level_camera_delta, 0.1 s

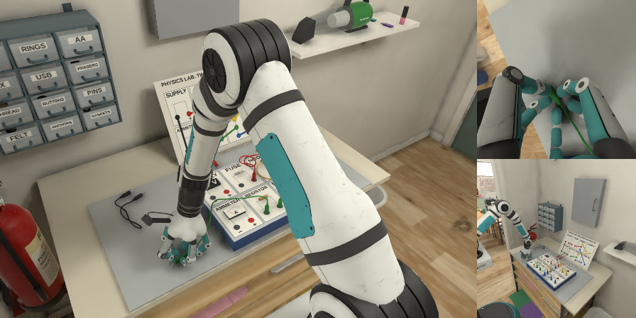R -145 794 559, -19 96 -22, 64 29 71, 36, tips 0 -26 133, 14 -5 140, 16 21 133, -15 21 132, -15 -5 140. Base. Camera 811, 1 63 77, 100 -1 0

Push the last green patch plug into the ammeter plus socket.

R500500500500500500499t500500501i498501499m500500500r499500500l502500499 B500500500
